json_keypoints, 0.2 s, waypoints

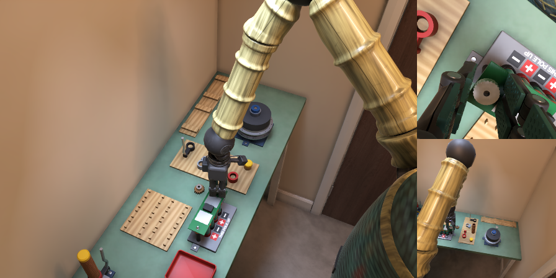R 584 -194 112, -1 0 -100, -33 95 1, 34. Base. Camera 280 463 1195, 30 -58 -76, -89 -45 0
{"arm": {"points": [585.0, -194.0, 231.8, 593.1, -218.9, 111.7, 575.6, -168.2, 112.0]}, "base": [0.0, 0.0, 0.000]}

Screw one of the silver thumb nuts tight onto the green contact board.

{"arm": {"points": [584.8, -194.0, 232.2, 609.1, -203.3, 112.0, 559.3, -183.3, 112.4]}, "base": [-0.1, 0.0, 0.000]}
